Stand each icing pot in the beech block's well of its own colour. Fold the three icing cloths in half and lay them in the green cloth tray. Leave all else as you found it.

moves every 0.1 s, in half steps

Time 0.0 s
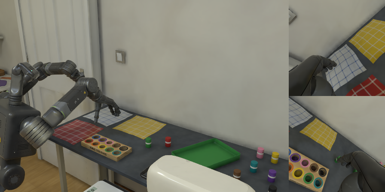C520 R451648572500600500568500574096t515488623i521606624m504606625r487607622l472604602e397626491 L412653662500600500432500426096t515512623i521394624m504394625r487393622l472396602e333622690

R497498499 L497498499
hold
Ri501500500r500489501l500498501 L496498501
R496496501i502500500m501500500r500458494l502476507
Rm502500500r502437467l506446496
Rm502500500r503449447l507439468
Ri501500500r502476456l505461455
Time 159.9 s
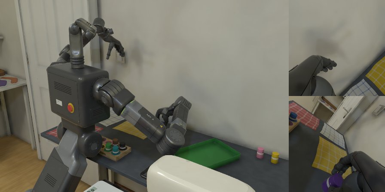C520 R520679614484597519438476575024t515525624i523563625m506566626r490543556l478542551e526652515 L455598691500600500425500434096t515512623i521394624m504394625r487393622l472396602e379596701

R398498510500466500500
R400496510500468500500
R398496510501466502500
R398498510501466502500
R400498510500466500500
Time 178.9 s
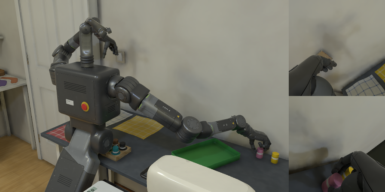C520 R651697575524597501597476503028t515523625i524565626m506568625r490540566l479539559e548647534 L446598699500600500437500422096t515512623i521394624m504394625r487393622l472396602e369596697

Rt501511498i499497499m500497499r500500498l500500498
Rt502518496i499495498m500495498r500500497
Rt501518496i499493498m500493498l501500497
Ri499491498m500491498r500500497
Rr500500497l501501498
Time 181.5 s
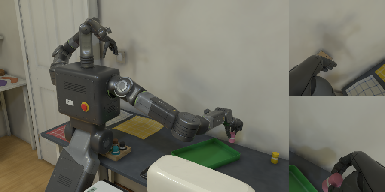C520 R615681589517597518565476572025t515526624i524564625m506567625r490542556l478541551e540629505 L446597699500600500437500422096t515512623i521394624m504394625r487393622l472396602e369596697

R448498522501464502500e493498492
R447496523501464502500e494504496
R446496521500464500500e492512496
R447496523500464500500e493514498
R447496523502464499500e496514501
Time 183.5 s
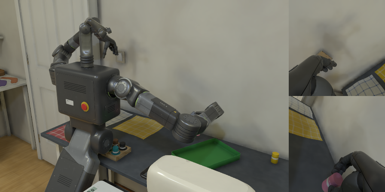C520 R572680606494597524476475594025t516526624i524565625m506567625r490543556l478541551e542632509 L446598699500600500437500422096t515512623i521394624m504394625r487393622l472396602e369596697

R435496521500464500500
R424496514500464500500
R412498510500464500500e506494506
R401496507500464500500
R396496507500464500500
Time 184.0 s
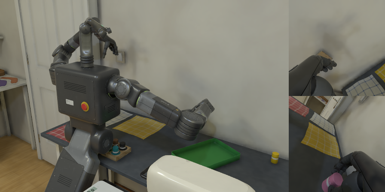C520 R551680610487597521446475580025t516526624i524565625m506567625r490543556l478541551e544631512 L446597699500600500437500422096t515512623i521394624m504394625r487393622l472396602e369596697

R398496506501464502500
R398496506501464502500
R398498506500466500500
R398498506500466500500
R396496507501464502500
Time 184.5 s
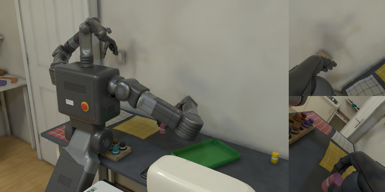C520 R523680611481597515422476558025t516526624i524565625m506567625r490543556l478541551e546635516 L446598699500600500437500422096t515512623i521394624m504394625r487393622l472396602e369596697

R396496507501464502500
R396498507500464500500
R398498506500466500500
R396496507501466502500
R396496507499464503500
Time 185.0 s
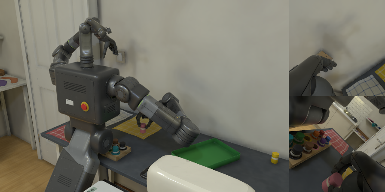C520 R495679612477597508408475530025t516526624i524565625m506567625r490543556l478541551e544650530 L445598699500600500437500422096t515512623i521394624m504394625r487393622l472396602e369596697

R398496506498464501500
R398496504500466500500
R398498500500468500500
R401498488501472502500
R403498472501478502500
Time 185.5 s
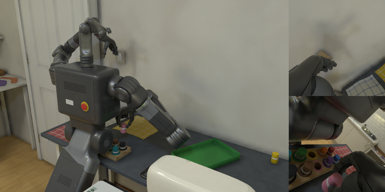C520 R468679612475597500403475500025t516526624i524565625m506567625r490543556l478541551e538665552 L445598700500600500437500422096t515512623i521394624m504394625r487393622l472396602e369596697

R413504463500484500500
R426512464500488500500
R446520472501492502500
R468530482501494502500
R485532488
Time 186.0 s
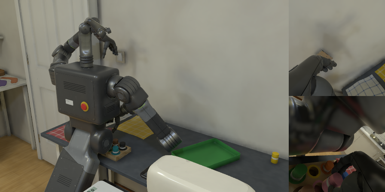C520 R450684604476597497404475490025t516526624i524565625m506567625r490543556l478541551e530672556 L445598699500600500437500422096t515512623i521394624m504394625r487393622l472396602e369596697

R496526495
R499516498
hold
hold
hold
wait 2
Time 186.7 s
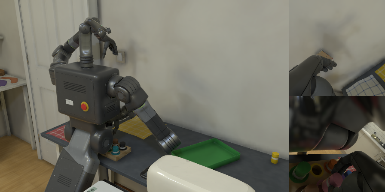C520 R449688603475597497404475489025t516526624i524565625m506567625r490543556l478541551e529673554 L445598699500600500437500422096t515512623i521394624m504394625r487393622l472396602e369596697

R504500499
hold
hold
hold
R500500500501500497500
R497504499502500493500
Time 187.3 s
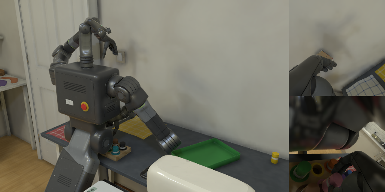C520 R450688603477597498403476489025t516526624i524565625m506567625r490543556l478541551e529673554 L445598699500600500437500422096t515512623i521394624m504394625r487393622l472396602e369596697

R497506497502500493500
R497506497501500496500
R499506496501500496500
R499508498
R502508499
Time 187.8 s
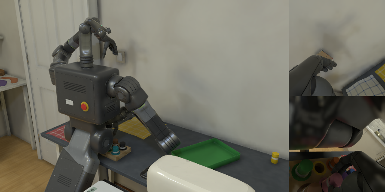C520 R449691603481598499402481489025t516526624i524565625m506567625r490543556l478541551e528673554 L445598699500600500437500422096t515512623i521394624m504394625r487393622l472396602e369596697

R502508499
R502508499
R500508500
R499508498
R499508498
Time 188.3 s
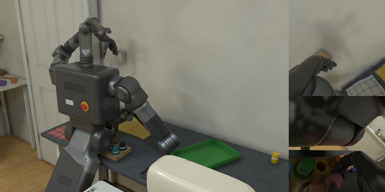C520 R449693603481598498403480489025t516526624i524565625m506567625r490543556l478541551e528673553 L445598699500600500437500422096t515512623i521394624m504394625r487393622l472396602e369596697

R502508499
R502508499
R500508500
R500508500
R500506500t500517495
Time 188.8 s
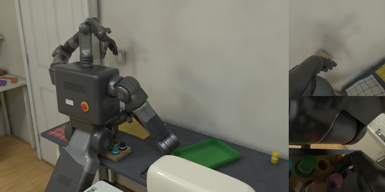C520 R449695603480598499403480489025t516526624i524564625m506567625r490543556l478541551e528673552 L445598699500600500437500422096t515512623i521394624m504394625r487393622l472396602e369596697

R502508499
R502498499
hold
hold
hold
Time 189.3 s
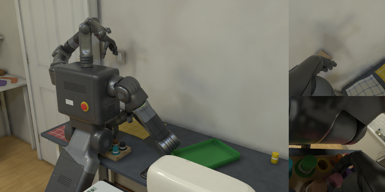C520 R449695603481598498403481489025t515526624i524564625m506568625r490543556l478541551e528673552 L445598699500600500437500422096t515512623i521394624m504394625r487393622l472396602e369596697

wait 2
Rt500508498i499496499m500496499
Rt499500500i500499500m500499500
Rt500499500i500501500m500501500
Rt500499500i500502500m500502500
Rt500499500i500503500m500503500
Rt500498500i500503500m500503500
Rt500496500i500507500m500504500r500498503l500499501
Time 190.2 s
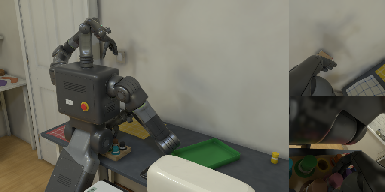C520 R449695603481598499403481489031t515523624i524568626m506571625r490543556l478541551e528673552 L445598699500600500437500422096t515512623i521394624m504394625r487393622l472396602e369596697

Rt500497500m500502500r500497504l501498505
Rr500498507l500499504
Rl500499503
Rr500500504l500500502
hold
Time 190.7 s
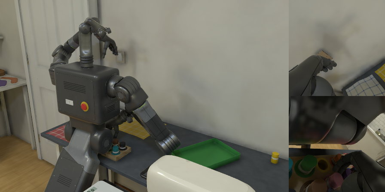C520 R449695603481598499403481489038t515520624i524574626m507573625r490540564l478540557e528673552 L445598699500600500437500422096t515512623i521394624m504394625r487393622l472396602e369596697

Rr500500502l501500502
Rr500500502
Rl501500502
R500494500
R500482500
R504468501m500501500l500500501
R508456504501502502500
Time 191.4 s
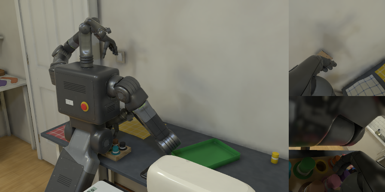C520 R450692603481598499402481489038t515520624i524574626m507573625r490540566l479540559e528673553 L445598699500600500437500422096t515512623i521394624m504394625r487393622l472396602e369596697

R524456513499508503500t500497500i499502500m500503500
R547462526499516504500
R567472534499524504500t500495500i500504500m500504500
R580480542500530506500
R583486537500532506500t501497500i500504500m500503500
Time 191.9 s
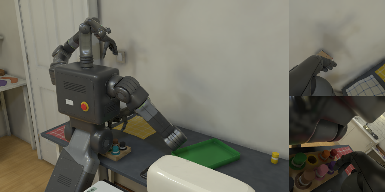C520 R461683609477597501403477503045t514517624i524577626m507577625r490540566l479539559e536666550 L445598699500600500437500422096t515512623i521394624m504394625r487393622l472396602e369596697

R576490524499532504500i500502500
R569494510501534502500t500498500i500502500
R563498499503534501500t500499500m500501500
R559498494502534499500t500499500e510456425
R557498493502534499500
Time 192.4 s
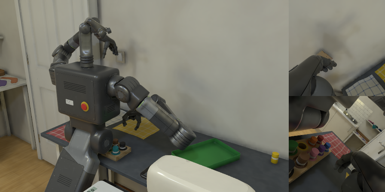C520 R482681614476597510410474535051t515514624i524580626m507580625r490540566l479539559e542655532 L445598699500600500437500422096t515512623i521394624m504394625r487393622l472396602e369596697

R557498493503534501500t500499500m500501500
R557500495503534501500
R557500495502536499500i500501500
R557498495502536499500
R557498495502534499500t500499500m500501500
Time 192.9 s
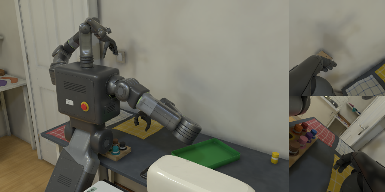C520 R497681612480596520427472562052t515513624i524580626m507581625r490540566l479539559e544637516 L445598699500600500437500422096t515512623i521394624m504394625r487393622l472396602e369596697

R557498495503534501500e506420464
R556498495503536501500i500501500e486456460
R556500495502536499500e463504454
R557500493500536500500t500499500e452526453
R557498493500534500500e454526459
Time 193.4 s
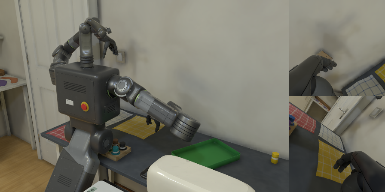C520 R513681611487595527451470582054t515512624i524581626m507581625r490540566l479539559e539630504 L445598699500600500437500422096t515512623i521394624m504394625r487393622l472396602e369596697

R557498493502534499500i500501500m500501500e456522465
R557498495502536499500
R558498497503536501500t500499500
R556498497503534501500
R556498495500534500500
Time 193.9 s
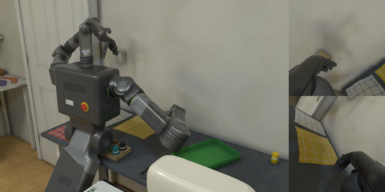C520 R527681610495595531477468592056t515511624i524582625m507582625r490540566l479539559e528635497 L445597699500600500437500422096t515512623i521394624m504394625r487393622l472396602e369596697

R556498495500536500500
R556498497502534499500t500499500i500501500m500501500
R556498497502534499500
R544498497502528499500
R521498499
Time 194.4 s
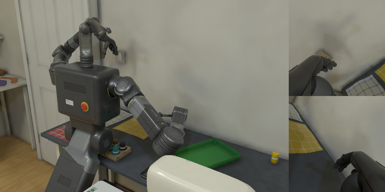C520 R544680609505594533509467594057t515511624i524583625m507583625r490540566l479539559e521642495 L445597699500600500437500422096t515512623i521394624m504394625r487393622l472396602e369596697

hold
hold
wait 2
R499500503
R497500503
hold
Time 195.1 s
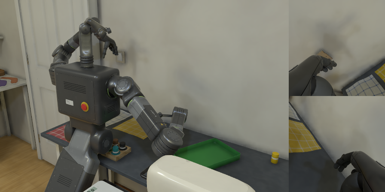C520 R544681609506594533510467594057t515510624i524583625m507583625r490540566l479539559e521642495 L445597699500600500437500422096t515512623i521394624m504394625r487393622l472396602e369596697

hold
hold
R523498500501516502500
R548498498501530502500t500499500i500501500m500501500
R558498497503534501500
R558498497502534499500
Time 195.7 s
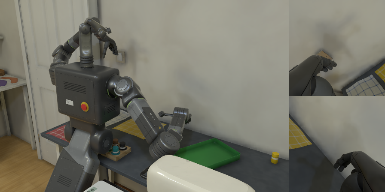C520 R552680608510594532526466591058t515510624i524584625m507584625r490540566l479539559e518648497 L445597699500600500437500422096t515512623i521394624m504394625r487393622l472396602e369596697

R558498497502536499500
R559498494500536500500
R567498485500534500500
R575498474500532500500
R583500465500532500500
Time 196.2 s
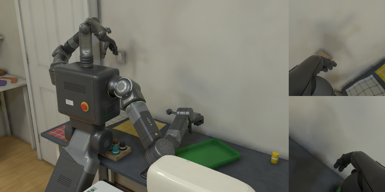C520 R568680605519594529551466579059t515510624i524584625m507584625r490540566l479539559e515658503 L445597699500600500437500422096t515512623i521394624m504394625r487393622l472396602e369596697

R588500461500532500500
R589500458500530500500
R589498458499530498500
R590498460499530498500
R590500460499530498500
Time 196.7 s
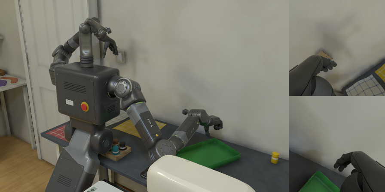C520 R595681593526594522573466559059t515510624i524584625m507584625r490540566l479539559e518661508 L445597699500600500437500422096t515512623i521394624m504394625r487393622l472396602e369596697

R590500460499530498500
R589498458499532498500
R587498459500532500500
R588498461500530500500
R590498460499530498500
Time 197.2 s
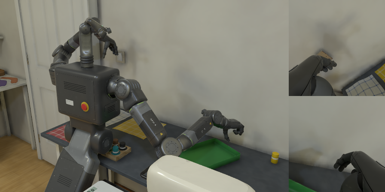C520 R620681581531594514587466536059t515510624i524584625m507584625r490540566l479539559e525662516 L446597699500600500437500422096t515512623i521394624m504394625r487393622l472396602e369596697

R590498460497530499500
R588498461497530499500
R590498460499532498500
R588498461499532498500e546478547
R588498461499530498500
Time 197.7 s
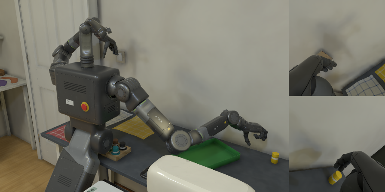C520 R645682570534594504594466510059t515510624i524584625m507584625r490540566l479539559e537658528 L446597699500600500437500422096t515512623i521394624m504394625r487393622l472396602e369596697

R583498465499526498500
R575504472499522498500
R559510481499516498500
R544516491499510498500
R527516499
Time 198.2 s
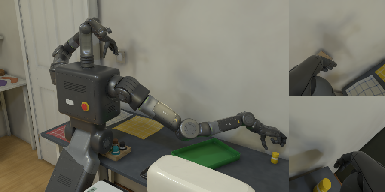C520 R663685563534594498594466493059t515510624i524584625m507584625r490540566l479539559e548650543 L446598699500600500437500422096t515512623i521394624m504394625r487393622l472396602e369596697

R513512502
R504504501
hold
hold
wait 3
R497494499
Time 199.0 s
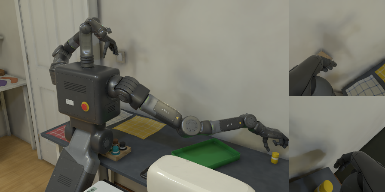C520 R665686563534594498594465493059t515510624i524584625m507584625r490540566l479539559e549649545 L446598699500600500437500422096t515512623i521394624m504394625r487393622l472396602e369596697

hold
hold
hold
R498504501t500501500
R498512501t500503500i500497500m500497500
R499524503t500505500i500498500m500498500
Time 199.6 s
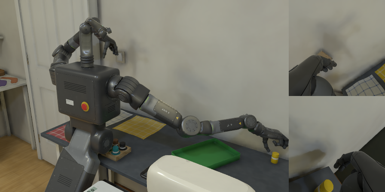C520 R665688563534594498594465493058t515510624i524583625m507583625r490540566l479539559e549649546 L446598699500600500437500422096t515512623i521394624m504394625r487393622l472396602e369596697

R499530503t500502500
R499534503t500502500i500499500m500499500
R499532503t500507500i500496500m500496500r500500498l500500499
R498522501t500499500i500499500m499500500r501500500l500499500
R498512501t500506500i500497500m500497500r500500499
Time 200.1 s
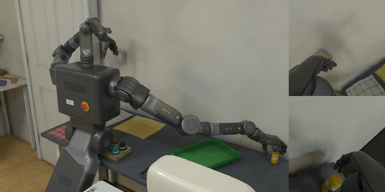C520 R666696563534594498594466493048t515517624i524579626m507580625r490540565l478539559e550649549 L446598699500600500437500422096t515512623i521394624m504394625r487393622l472396602e369596697

R497504499t500499500i500499500m500499500r500500501
hold
hold
hold
Rt500505500i500495500m500495500
Rt500505500
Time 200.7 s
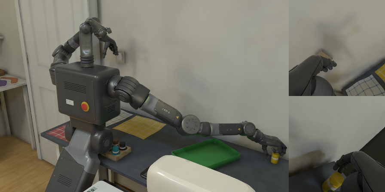C520 R666697563534594498594465493046t515517624i524578626m506578625r490540566l478539560e550649550 L446598699500600500437500422096t515512623i521394624m504394625r487393622l472396602e369596697

Ri500495500m500495500
Rt500504500i500494500m500495500
Rt500504500i500494500m500495500
Rt500504500i500494500m500495500
Rt500504500i500494500m500495500
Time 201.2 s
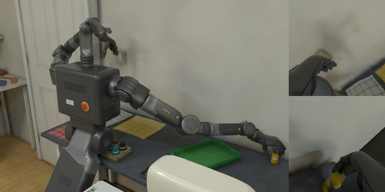C520 R666697563534594498594465493030t515523625i524567626m506570625r490540566l478539560e550649550 L446598699500600500437500422096t515512623i521394624m504394625r487393622l472396602e369596697

Rt500499500i500494500m499500500
Rt500499500i500494500m500501500
Rt500506499i500498499m500497499
Rt501514497i499497498m500494498r500500498l501501498
Rr500500497
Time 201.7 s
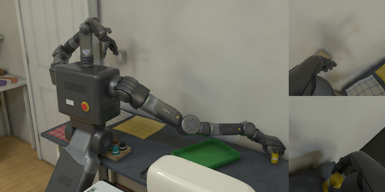C520 R666697563534594498594466493027t515525624i524564625m506568625r490540565l479539558e550649550 L446598699500600500437500422096t515512623i521394624m504394625r487393622l472396602e369596697

Ri499495498m500494498l501501497
Rt501512497r500500497
Rr500500497l501500498
Ri499495499r500500497l500500498
Rr500500497l500500498
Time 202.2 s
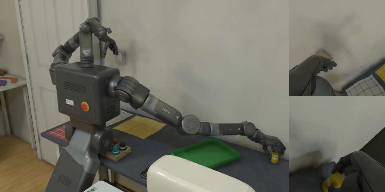C520 R666697563534594498594465493026t515525624i524564625m506568625r490540561l479540555e550649550 L446598699500600500437500422096t515512623i521394624m504394625r487393622l472396602e369596697

R496490499
R494478500r500501497l500501498
R494462500
R489446500
R479440501500494500500r500501498l500501498
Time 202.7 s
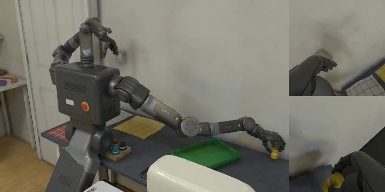C520 R664689563535594498594465494026t515525624i524564625m506568625r490541558l479541553e549650546 L446598699500600500437500422096t515512623i521394624m504394625r487393622l472396602e369596697

R467442507500488500500
R451458513500478500500t500513497m500493498
R435476519498470501500t501514497i499494499r499502499
R423490523498464501500t501516496i499493498m499492497
R422494525501462502500t501517495i499492498
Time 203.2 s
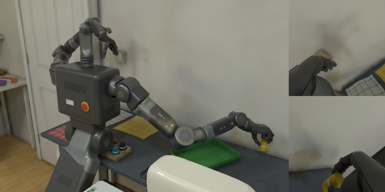C520 R648682568534594505592465517025t515525624i524564625m506568625r490543556l478542551e541654529 L446598699500600500437500422096t515512623i521394624m504394625r487393622l472396602e369596697

R424496525501462502500t501518495m500491497
R424496525500462500500
R424496525500462500500
R424496525499462503500
R424496525499462503500
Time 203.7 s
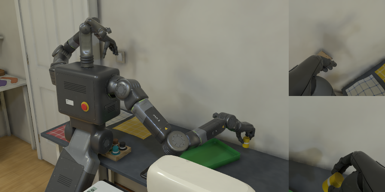C520 R628681575530594515581467548025t515526624i524564625m507568625r490543556l478542551e531654513 L446597699500600500437500422096t515512623i521394624m504394625r487393622l472396602e369596697

R424496525501460502500
R426496524501462502500
R426496524500462500500e479482465
R425498526500462500500
R425496526501462502500
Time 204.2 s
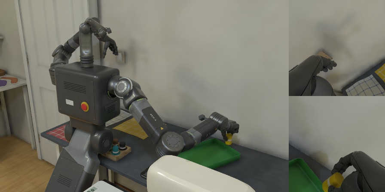C520 R609681581523594523562467571025t515526624i524564625m507568625r490543556l478542551e524650503 L446597699500600500437500422096t515512623i521394624m504394625r487393622l472396602e369596697

R426496526501462502500
R426496526499462503500
R426496526498462501500
R426496526500462500500
R425498526501462502500
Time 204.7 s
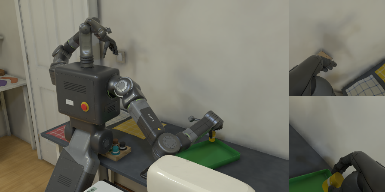C520 R587680588512595530530468590025t515526624i524564625m507568625r490543556l478542551e520649500 L446597699500600500437500422096t515512623i521394624m504394625r487393622l472396602e369596697

R425496526499462503500
R425496526498462501500
R427496528498462501500
R427496528499462503500t500515496i499494498m499492498
R427494528501462502500t501516496i499493498e510494503
